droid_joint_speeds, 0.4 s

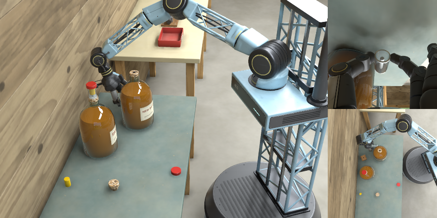R joints 58 71 42 73 133 -75 -75, 636 -437 52, -33 11 -94, -38 -92 3, 31, tips 0 -28 175, 30 104 173, 0 26 177, -30 101 174. Torso joints 482. Camera 864 1389 1254, -20 -80 -57, -96 26 -3

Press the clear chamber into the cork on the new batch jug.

[0.29, -0.43, 0.10, 0.53, -0.06, 0.58, 0.34, 0.89, 0.000, 0.000, 0.000, 0.000, -0.011, 0.006, 0.000, 0.000, 0.000, 0.000, -0.010, 0.004, -0.002]
